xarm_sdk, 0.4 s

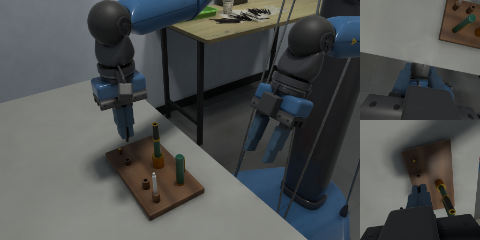R 596 -60 111, 1 1 -100, -99 11 -1, 5. L 414 152 99, 41 -1 -91, -3 -100 0, 36. Base. Camera 805 441 473, -48 -69 -54, -81 59 -3
right.set_servo_cartesian([596.3, -59.7, 110.5, -179.5, 0.5, -96.4])
right.set_gripper_position(42)
left.set_servo_cartesian([414.5, 152.5, 98.9, -179.7, -24.4, -1.8])
left.set_gripper_position(328)
base.move(0.0, 0.0, 0.0)

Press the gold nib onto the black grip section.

right.set_servo_cartesian([558.0, -25.6, 164.0, -180.1, 0.0, -96.4])
right.set_gripper_position(2)
left.set_servo_cartesian([414.4, 152.6, 99.0, -179.7, -24.4, -1.8])
base.move(-0.1, 0.0, 0.0)
